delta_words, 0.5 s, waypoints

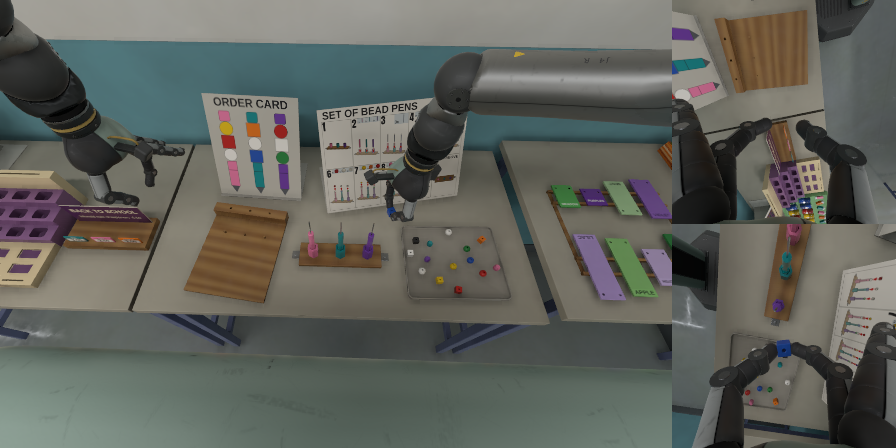R 129 552 373, -15 99 -2, -27 -2 96, 12, tips 0 -16 145, 23 97 134, 0 14 146, -23 97 134. L -362 430 336, 1 100 0, -33 0 -94, 27, tips 0 23 144, 23 -100 131, 0 -22 146, -23 -102 129. Base. Head 2 59. Camera 764, 0 86 52, 100 0 0

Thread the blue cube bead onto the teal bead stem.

R left 96 up 12 near 6 tipaway 1 cw 9 tipleft 1 close 12t500503499i500501500m500496499r500501500 L open 1t500500500i500498499r500500500 B500500500
